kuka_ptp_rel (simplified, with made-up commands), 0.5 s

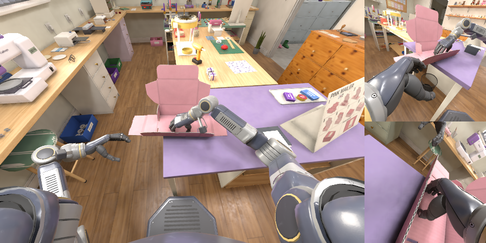R joints 29 54 -72 84 74 -70 -47, 481 -7 817, 9 0 -100, 2 100 0, 57, tips 15 15 124, 20 86 125, 4 89 125, -12 90 122, -27 91 108. L joints 100 26 -65 95 92 -98 -23, 359 264 861, -14 -76 -64, -92 34 -20, 75, tips 15 -3 124, 21 -93 125, 4 -93 125, -12 -93 122, -28 -95 107. Torso joints 520. Base. Head -2 51. Camera 105 0 1375, 62 -2 -78, -3 -100 0

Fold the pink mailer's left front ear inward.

R: GRIP(68.4)
L: PTP_REL {A1 -2.15, A2 -11.81, A3 10.22, A4 4.73, A5 -10.02, A6 -3.71, A7 13.53}
L: GRIP(70.3)
L: SET_thumb({thumb_x 0.0, thumb_y -0.3, thumb_z 0.1})
L: SET_index({index_x -0.1, index_y 3.3, index_z 0.5})
L: SET_middle({middle_x 0.4, middle_y 2.8, middle_z 0.0})
L: SET_ring({ring_x 0.1, ring_y 1.9, ring_z 0.0})
L: SET_little({little_x -0.1, little_y 3.5, little_z 1.1})
